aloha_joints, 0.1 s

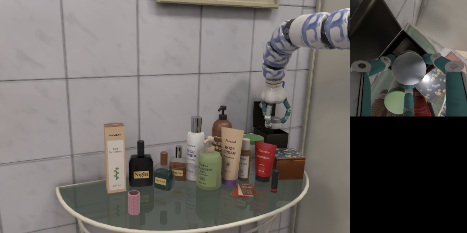R joints 32 21 -16 6 154 27 -3, 928 -368 927, 17 -22 -96, -99 -6 -16, 54, tips 0 -35 146, 31 17 146, -30 18 146. Torso joints 738. Camera -9 441 1238, 89 -38 -25, -39 -92 1
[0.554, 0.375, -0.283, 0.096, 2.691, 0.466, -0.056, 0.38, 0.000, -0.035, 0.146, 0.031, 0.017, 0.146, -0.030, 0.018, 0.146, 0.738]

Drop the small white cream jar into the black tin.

[0.538, 0.381, -0.266, 0.078, 2.711, 0.445, -0.040, 0.28, 0.000, -0.022, 0.143, 0.016, 0.007, 0.141, -0.015, 0.010, 0.140, 0.738]
